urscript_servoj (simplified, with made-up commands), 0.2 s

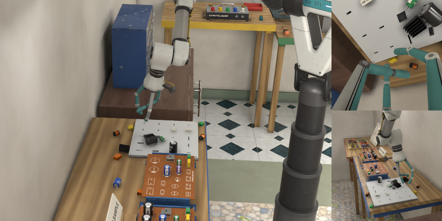R joints 40 93 -91 122 44 -58 62, 286 -563 65, 1 -26 -97, 98 -19 6, 51, tips 0 46 164, 21 12 199, -22 13 200. Torso joints 523. Base. Camera 1498 843 1033, -61 -65 -45, -74 67 2
servoj([0.7008, 1.6244, -1.5966, 2.1355, 0.7760, -1.0067, 1.0778])
rq_move(181)
set_thumb([0.000, 0.046, 0.164])
set_index([0.021, 0.012, 0.199])
set_middle([-0.022, 0.013, 0.200])
set_torso([0.523])
set_base([0.000, 0.000, 0.0000])

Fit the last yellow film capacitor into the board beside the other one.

servoj([0.6776, 1.6422, -1.6351, 1.9782, 0.7589, -0.7061, 1.2624])
set_thumb([0.000, 0.045, 0.164])
set_index([0.022, 0.013, 0.200])
set_middle([-0.021, 0.013, 0.200])
set_base([0.000, 0.000, -0.0001])
